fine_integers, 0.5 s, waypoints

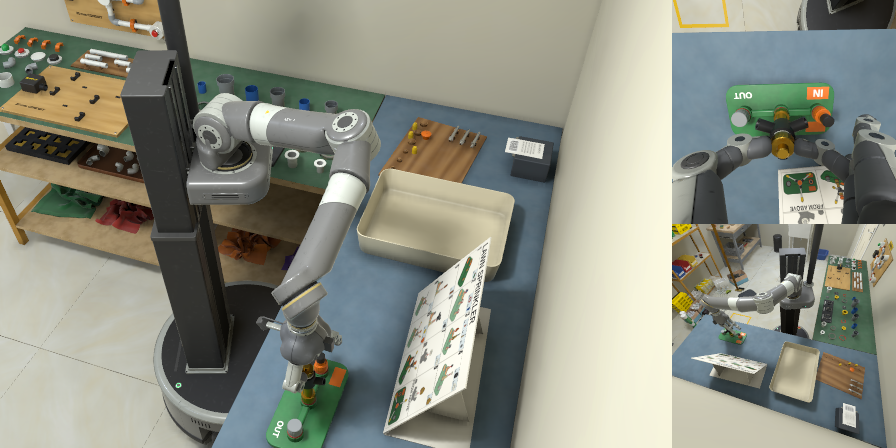R 274 -561 145, 1 3 -100, 40 92 4, 23, tips 0 -26 157, 30 102 174, 0 21 160, -30 99 175. Base. Camera 337 -1371 1413, 0 70 -71, 100 -1 0
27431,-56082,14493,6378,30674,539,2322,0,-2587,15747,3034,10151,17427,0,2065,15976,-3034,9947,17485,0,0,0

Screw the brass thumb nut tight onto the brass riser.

27453,-56069,14502,6383,30678,537,2950,0,-3004,15774,3034,10183,17459,0,2431,16006,-3034,9925,17498,-4,0,-4
